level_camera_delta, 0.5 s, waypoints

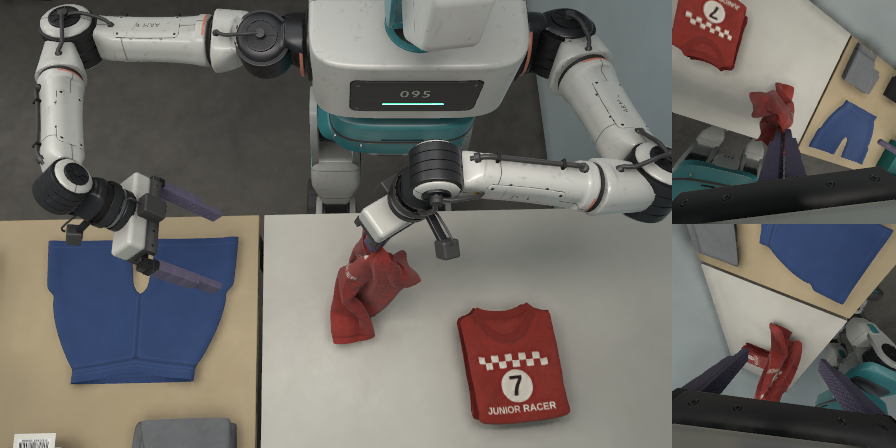R -213 967 255, 64 75 -14, -10 27 96, 128. L 56 926 256, -22 97 -7, -80 -22 -56, 5. Base. Camera 1246, -1 96 29, 100 1 0

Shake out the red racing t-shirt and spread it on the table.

R501500501500500499500 L510430490506471517495 B500500500
